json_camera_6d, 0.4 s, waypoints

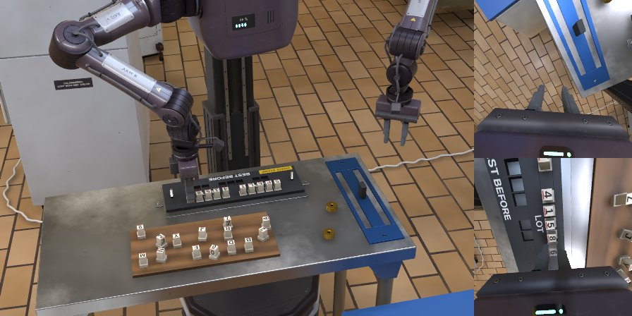R -126 94 1809, 4 83 56, 18 54 -82, 15. L 432 -51 1845, 4 83 55, -92 -18 34, 34. Base. Camera 1118, -4 -83 -55
{"right": {"position": [-0.126, 0.094, 1.809], "rotation": [0.982, -0.138, 0.129, 0.184, 0.541, -0.821], "gripper": 0.015}, "left": {"position": [0.432, -0.051, 1.845], "rotation": [-0.383, 0.526, -0.760, -0.923, -0.181, 0.340], "gripper": 0.034}, "base": [0.000, 0.000, 0.000]}

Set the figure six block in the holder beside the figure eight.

{"right": {"position": [-0.126, 0.101, 1.814], "rotation": [0.982, -0.139, 0.127, 0.183, 0.539, -0.822], "gripper": 0.000}, "left": {"position": [0.432, -0.051, 1.846], "rotation": [-0.390, 0.524, -0.757, -0.920, -0.182, 0.348], "gripper": 0.034}, "base": [0.000, 0.000, 0.000]}
